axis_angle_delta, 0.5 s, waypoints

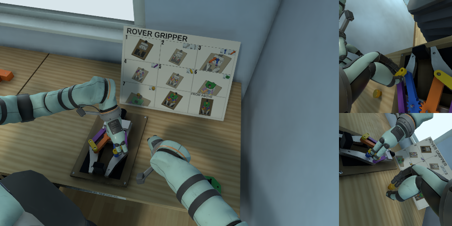R 426 -153 106, 11 2 -99, 55 83 8, 21, tips 13 23 104, 17 56 105, 3 56 105. L 390 -26 67, 0 1 -100, 37 93 1, 10, tips 13 -29 104, 17 -51 105, 3 -52 105. Base. Camera 132 -392 785, 52 35 -78, 60 -80 4

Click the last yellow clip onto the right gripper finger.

right position: 0.0 0.0 0.0; gripper: 2.1; thumb: -0.1 0.0 0.0; index: 0.0 -0.1 0.0; middle: 0.0 0.0 0.0
left position: 0.3 0.0 -0.3; rotation: -0.79 -0.13 -0.60 2.5; gripper: 0.0; thumb: 0.0 -1.3 -0.5; index: 0.0 0.9 -0.3; middle: 0.0 0.4 -0.1
base: 0.0 0.0 0.0
